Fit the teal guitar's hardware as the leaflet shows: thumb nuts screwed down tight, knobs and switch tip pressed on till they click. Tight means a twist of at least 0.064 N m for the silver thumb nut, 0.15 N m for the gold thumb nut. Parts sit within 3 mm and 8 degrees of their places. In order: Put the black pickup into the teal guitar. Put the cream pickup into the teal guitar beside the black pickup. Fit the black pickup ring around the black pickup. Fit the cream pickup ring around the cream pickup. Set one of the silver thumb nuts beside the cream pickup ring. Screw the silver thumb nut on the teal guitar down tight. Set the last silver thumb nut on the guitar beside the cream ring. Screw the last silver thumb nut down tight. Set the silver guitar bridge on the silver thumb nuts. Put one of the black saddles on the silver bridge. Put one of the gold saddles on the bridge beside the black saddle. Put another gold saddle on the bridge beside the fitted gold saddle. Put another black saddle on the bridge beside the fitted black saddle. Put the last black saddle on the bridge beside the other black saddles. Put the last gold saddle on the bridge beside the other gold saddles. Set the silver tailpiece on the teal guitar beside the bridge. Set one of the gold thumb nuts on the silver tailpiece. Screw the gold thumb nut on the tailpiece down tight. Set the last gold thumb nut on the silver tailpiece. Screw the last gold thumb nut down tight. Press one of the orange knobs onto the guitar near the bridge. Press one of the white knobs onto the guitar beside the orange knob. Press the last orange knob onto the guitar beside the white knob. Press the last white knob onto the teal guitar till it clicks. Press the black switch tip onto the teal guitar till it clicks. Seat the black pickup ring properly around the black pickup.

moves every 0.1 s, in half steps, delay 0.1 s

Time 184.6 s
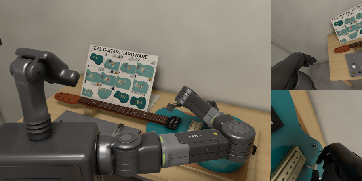C531 R580688491551583478540500592007t517531607i518561608m507544566r490542559l479541553e573639406 L369592478501600501500501400096t515512623i521394624m504394625r487393622l472396602e320600430

R497504499
hold
hold
hold
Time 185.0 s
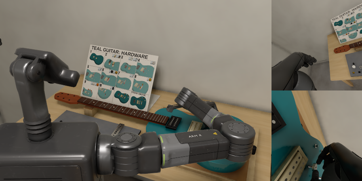C531 R580689491551583478540500592007t517531607i518561608m507544566r490542559l479541553e573640406 L369592478501600501500501400096t515512623i521394624m504394625r487393622l472396602e320600430

R499504498
R499512498
R499516498
R500512500t500501499i501497499
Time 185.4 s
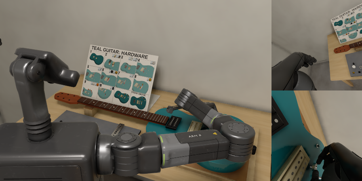C531 R580691491551583478540500592007t517531607i518561608m507544566r490542559l479541553e573640406 L369592478501600501500501400096t515512623i521394624m504394625r487393622l472396602e320600430

R498506501i500499500
Rt500499500i500501500
Rt500498500i500502500
Rt500497500i500503500
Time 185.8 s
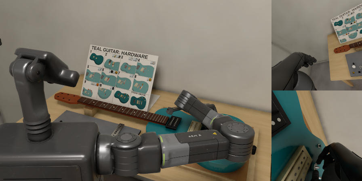C531 R580692491551583478540499591007t517531606i518562607m507544566r490542559l479541553e573640406 L369592478501600501500501400096t515512623i521394624m504394625r487393622l472396602e320600430

R499498498t500497500i500503500
Rt500497500i499504500m500500502r500499501l500499501
Rm500500505r500498503
Rm500500506r500499505l500499502
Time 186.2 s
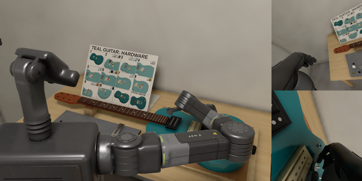C531 R580693491551583478540500592013t517527606i517566607m507544567r490542560l478540554e573640406 L369592478501600501500501400096t515512623i521394624m504394625r487393622l472396602e320600430

Ri500501500m500500505r500499505
R498498501501500502500r500500502l500500502
R500498500507500514500m500500502r500500502
R501500497512500530500l500500502
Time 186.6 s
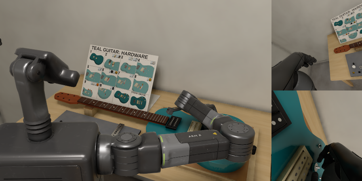C531 R580693491551583478540500592014t517526607i517567608m507544573r490540565l478540556e573640406 L369592478501600501500501400096t515512623i521394624m504394625r487393622l472396602e320600430

R503500496516500537500
R501500497517500539500l500500502
R501500497517500539500
R501502497517500539500
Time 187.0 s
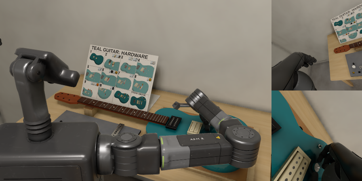C531 R579694491531594487540500592014t517526607i517567608m507544574r490540566l478540558e574638399 L369592478501600501500501400096t515512623i521394624m504394625r487393622l472396602e320600430

R503504496517500539500l501499501
R501504497516500537500e502498468
R493500490511500526500
R486498485505500511500
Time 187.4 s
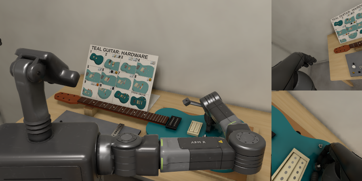C531 R579695491504600498540500592014t517526607i517567607m507544574r490540566l479539559e575637392 L369592478501600501500501400096t515512623i521394624m504394625r487393622l472396602e320600430

R505498478
R524500477
R523500502i500496499
R503498534
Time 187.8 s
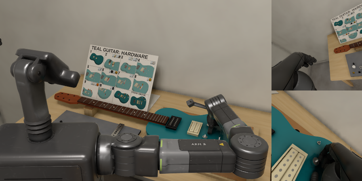C531 R581695487499600500540500592015t517526607i517569608m507544574r490540566l479539559e574636387 L369592478501600501500501400096t515512623i521394624m504394625r487393622l472396602e320600431

R479498548i500499500
R465498533
R471498496
R490498467t501502499
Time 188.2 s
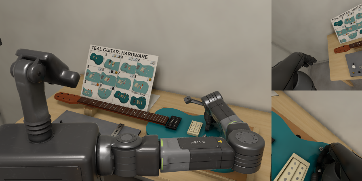C531 R577695494499600500540500592015t517525607i517567607m507544574r490540566l479539559e575638393 L370592478501600501500501400096t515512623i521394624m504394625r487393622l472396602e320600431

R520498455e500496455
R533502464e499500467
R527502500
R505498533
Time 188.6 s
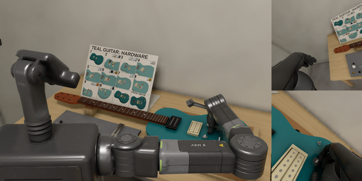C531 R581695488500600500540500592015t517526606i517568608m507544574r490540566l479539559e574637387 L369592478501600501500501400096t515512623i521394624m504394625r487393622l472396602e320601431

R476498547
R464498531
R470496497i500501501
R490498467i500501500
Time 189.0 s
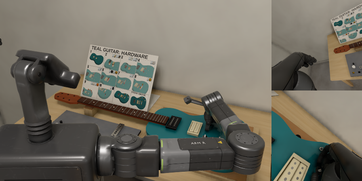C531 R577695494499600500540500592015t517525607i517567607m507544574r490540566l479539559e575638393 L370591478501600501500501400096t515512623i521394624m504394625r487393622l472396602e320601431

R520498455
R533502464
R527500500
R503500534i500497499
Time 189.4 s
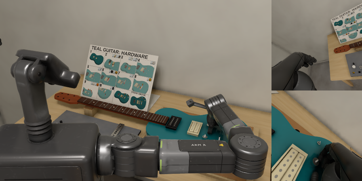C531 R580695488500600500540500592016t517526606i517570608m507544574r490540566l479539559e574637387 L369592478501600501500501400096t515512623i521394624m504394625r487393622l472396602e320601431

R476498547i500499500
R464498531
R470496497
R491498469
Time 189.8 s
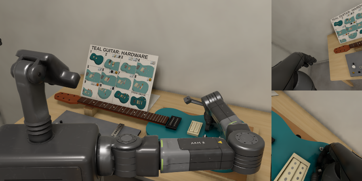C531 R577695494499600500540500592015t517525607i517567607m507544574r490540566l479539559e575638393 L370592478501600501500501400096t515512623i521394624m504394625r487393622l472396602e320601431

R520498455
R533502462
R526500498
R505498533
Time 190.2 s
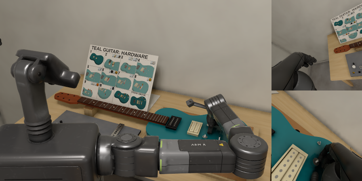C531 R581695488500600500540500592015t517526606i517569608m507544574r490540566l479539559e574637387 L369592478501600501500501400096t515512623i521394624m504394625r487393622l472396602e320601431

R478498546i500499500
R464498531
R470498497
R491498469
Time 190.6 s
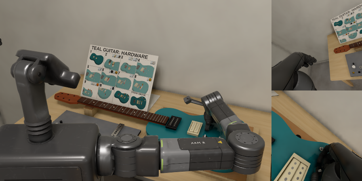C531 R577695494499600500540500592015t517525607i517567608m507544574r490540566l479539559e575638393 L370592478501600501500501400096t515512623i521394624m504394625r487393622l472396602e320601431

R520498455
R533502462
R528502498
R505500533
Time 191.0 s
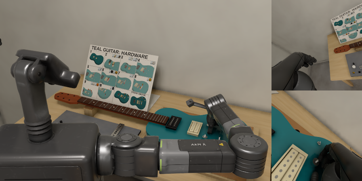C531 R581695488500600500540500592015t517526606i517568608m507544574r490540566l479539559e574637387 L369592478501600501500501400096t515512623i521394624m504394625r487393622l472396602e320601431

R478498546
R463498534
R465496510
R479498494i500501500
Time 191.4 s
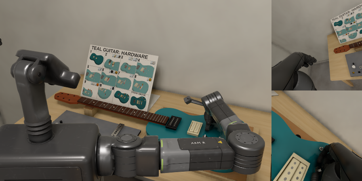C531 R577695494499600500540500592015t517525607i517567608m507544574r490540566l479539559e575638393 L370591478501600501500501400096t515512623i521394624m504394625r487393622l472396602e320601431

R505498482
R522498481
R521500483
hold
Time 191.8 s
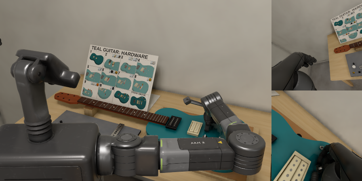C531 R578695492500600500540500592015t517526606i517568607m507544574r490540566l479539559e575638391 L369592478501600501500501400096t515512623i521394624m504394625r487393622l472396602e320601431

hold
hold
R490498494
R486498485
R506498475
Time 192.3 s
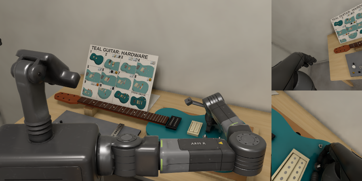C531 R579695491500600500540500592014t517526606i517568607m507544574r490540566l479539559e575637390 L369592478501600501500501400096t515512623i521394624m504394625r487393622l472396602e320601431

R526498476i500498500
R524500504
R504498536i500496499
R476498547i500499500
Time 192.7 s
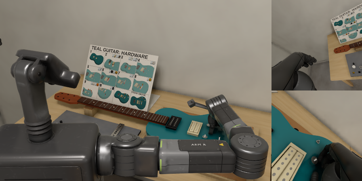C531 R581695488500600500540500591015t517526606i517568608m507544574r490540566l479539559e574636387 L369592478501600501500501400096t515512623i521394624m504394625r487393622l472396602e320601431

R465498533
R471496496
R492498466i500501500
R519498453
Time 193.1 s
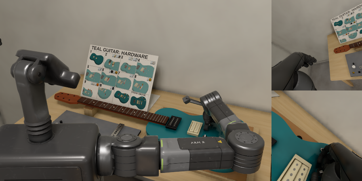C531 R577695494499600500540500592015t517525607i517567608m507544574r490540566l479539559e575638393 L370592478501600501500501400096t515512623i521394624m504394625r487393622l472396602e320601431

R532502464
R527500500
R504498536i500497499
R476498547i500499500
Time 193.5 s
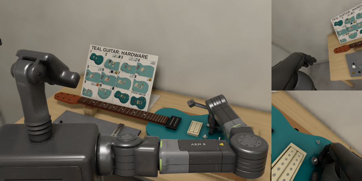C531 R581695488500600500540500591015t517526606i517568607m507544574r490540566l479539559e574636388 L369591478501600501500501400096t515512623i521394624m504394625r487393622l472396602e320601431

R464498531
R471496496
R491498469
R520498455
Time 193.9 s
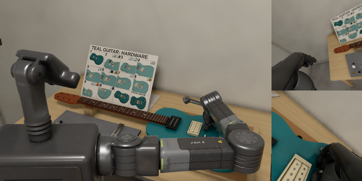C531 R576695493499600500540500592015t517526606i517567607m507544574r490540566l479539559e575638393 L369592478501600501500501400096t515512623i521394624m504394625r487393622l472396602e320601431

R533502462
R526502498
R503500534
R476498547
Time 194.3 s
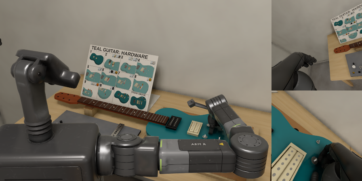C531 R581695488500600500540500591015t517526606i517568608m507544574r490540566l479539559e574636388 L369591478501600501500501400096t515512623i521394624m504394625r487393622l472396602e320601431

R465498533
R472496498
R492498466
R519498453
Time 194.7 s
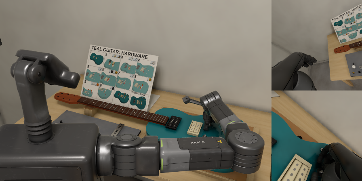C531 R576695494499600500540500592015t517526606i517567607m507544574r490540566l479539559e575638393 L369592478501600501500501400096t515512623i521394624m504394625r487393622l472396602e320601431

R533502462
R527502500
R506500535
R476498547
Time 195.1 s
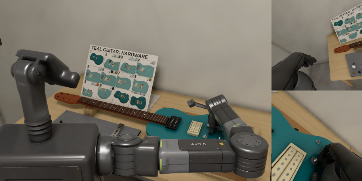C531 R581695487500600500540500592015t517526606i517569608m507544574r490540566l479539559e574636388 L369592478501600501500501400096t515512623i521394624m504394625r487393622l472396602e320601431

R464498531
R470496497
R490498467
R520498455
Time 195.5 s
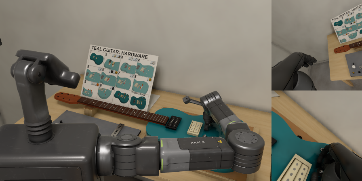C531 R576695494499600500540500592015t517526606i517567607m507544574r490540566l479539559e575638393 L369592478501600501500501400096t515512623i521394624m504394625r487393622l472396602e320601431

R533502464
R527500500
R505498533
R476498547
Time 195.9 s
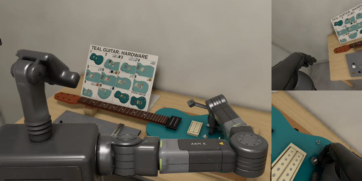C531 R582695488500600500540500592015t517526606i517568608m507544574r490540566l479539559e574636388 L369592478501600501500501400096t515512623i521394624m504394625r487393622l472396602e320601431

R464498531
R470498497
R493498468
R520498455e501490457
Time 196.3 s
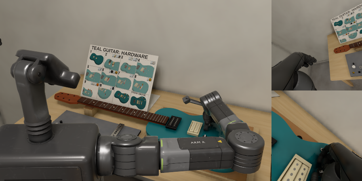C531 R576695493499600500540500592015t517526606i517567607m507544574r490540566l479539559e575638393 L369592478501600501500501400096t515512623i521394624m504394625r487393622l472396602e320601431

R533502462
R526500498
R505500533
R476498547
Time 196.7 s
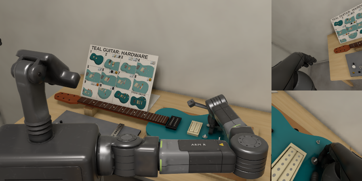C531 R581695488500600500540500591015t517526606i517568608m507544574r490540566l479539559e574636388 L370591478501600501500501400096t515512623i521394624m504394625r487393622l472396602e320601431

R465498533
R471496496
R492498466
R520498455
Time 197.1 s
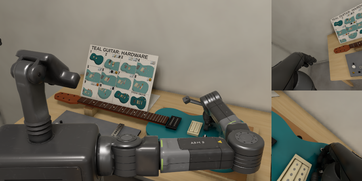C531 R577695494499600500540500592015t517525607i517567607m507544574r490540566l479539559e575638393 L370592478501600501500501400096t515512623i521394624m504394625r487393622l472396602e320601431

R533502464
R527500500
R503500534
R476498547
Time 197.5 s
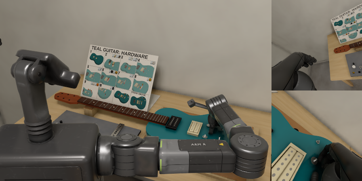C531 R582695488500600500540500591015t517526606i517568608m507544574r490540566l479539559e574636388 L370591478501600501500501400096t515512623i521394624m504394625r487393622l472396602e320601431

R465498533
R465496510
R480498492
R506498479
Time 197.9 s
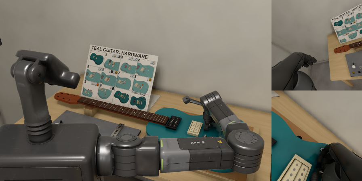C531 R576695494499600500540500592015t517526607i517567607m507544574r490540566l479539559e574638394 L369592478501600501500501400096t515512623i521394624m504394625r487393622l472396602e320601431

R522498481
R520500486
R508500494
hold
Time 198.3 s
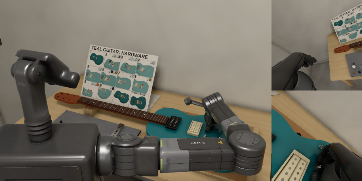C531 R578695491500600500540500592014t517526606i517567607m507544574r490540566l479539559e575637391 L369592478501600501500501400096t515512623i521394624m504394625r487393622l472396602e320601431

hold
hold
R490498494
R486498485
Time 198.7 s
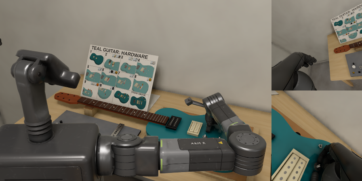C531 R579695491500600500540500592014t517526606i517567607m507544574r490540566l479539559e575637390 L369592478501600501500501400096t515512623i521394624m504394625r487393622l472396602e320601431

R504498476
R528498475i500499500
R532500489
R519498511i500497500
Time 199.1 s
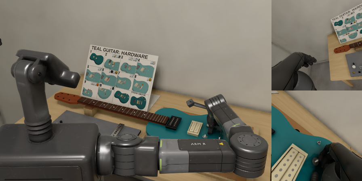C531 R581695487500600500540500592015t517526606i517569608m507544574r490540566l479539559e574636387 L369592478501600501500501400096t515512623i521394624m504394625r487393622l472396602e320601431

R492498524i500498500
R473498522i500499500
R475498512
Ri500501500
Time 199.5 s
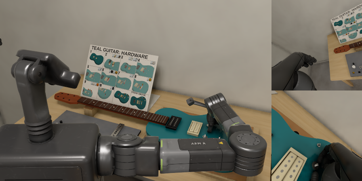C531 R579695491499600500540500592014t517526606i517566608m507544574r490540566l479539559e575637390 L370592478501600501500501400096t515512623i521394624m504394625r487393622l472396602e320601431

R497498499
hold
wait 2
R498498501500470500500
R498498501500440500500
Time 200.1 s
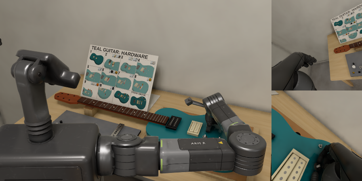C531 R579695491500600500540500592014t517526606i517567607m507544574r490540566l479539559e575637390 L370592478501600501500501400096t515512623i521394624m504394625r487393622l472396602e320601431

R501498502500430500500
R501498502500454500500
R498498501
Ri500501501
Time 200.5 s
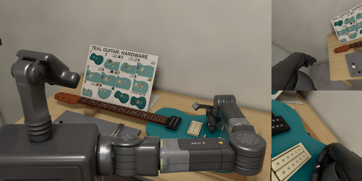C531 R579695491499600499503501600014t517526606i517567607m507544574r490540566l479539559e575637391 L370592478501600501500501400096t515512623i521394624m504394625r487393622l472396602e320601431

hold
hold
Rt500503500i500497500
Rt500505500i500495500
hold
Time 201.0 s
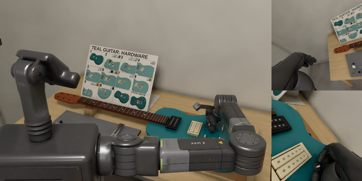C531 R579695491499600499502501600014t517527606i517567608m507544574r490540566l479539559e575637391 L369592478501600501500501400096t515512623i521394624m504394625r487393622l472396602e320601431

Ri500495500
Ri500495500
Rt500501499i500497499m500500499r500500499
Rt501505497i502493496m500500497r500500497l500500498
Rt501508495i502491494l501500497
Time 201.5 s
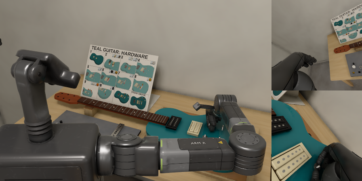C531 R579695491499600499502501600007t517531606i518562608m507544574r490540566l479539559e575637391 L369592478501600501500501400096t515512623i521394624m504394625r487393622l472396602e320601431

Rt501508496i502491495m500500497r500500497
Rt501510496i502489495m500500497r500500497l501501497
R497498499502504499500m500500497
R497498499500524500500m500500497r500500497l500500498
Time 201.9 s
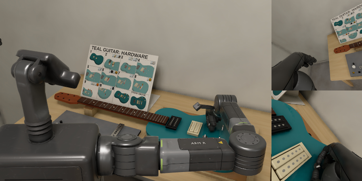C531 R579695491500600499502501600006t518532606i519562608m507544570r490540562l479539556e575637391 L370592478501600501500501400096t515512623i521394624m504394625r487393622l472396602e320601431

R496500497500544500500m500500497r500500497l500500498
R496500497500554500500
R497500499500552500500m500500497r499501497l500501498
R497500499500532500500
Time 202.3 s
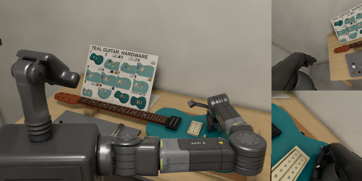C531 R579695491500600500526500597006t517532606i519562608m507544566r491540559l479540553e575637390 L369592478501600501500501400096t515512623i521394624m504394625r487393622l472396602e320601431

hold
Ri501488494m500501498r500501499l500501499
hold
R497500499499502498500
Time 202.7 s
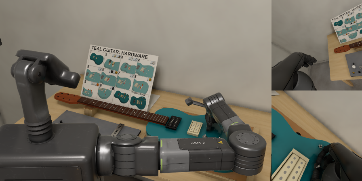C531 R579695491499600500539500592006t517532606i519562608m507544563r490541557l478541551e575637390 L369592478501600501500501400096t515512623i521394624m504394625r487393622l472396602e320601431

R499500498499516498500r500502499
R499500498500536500500
R499500498500550500500
R499500498500556500500
